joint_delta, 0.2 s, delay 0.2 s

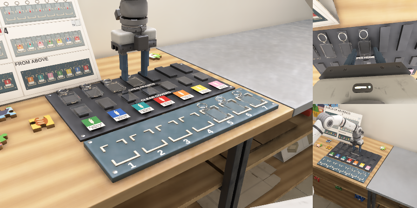R joints -6 54 76 0 49 -15, 707 73 25, 0 0 -100, 36 -93 0, 51. Torso joints 483. Camera 0 197 317, 85 -23 -47, -24 -97 2

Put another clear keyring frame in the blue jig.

R501509500500491499500
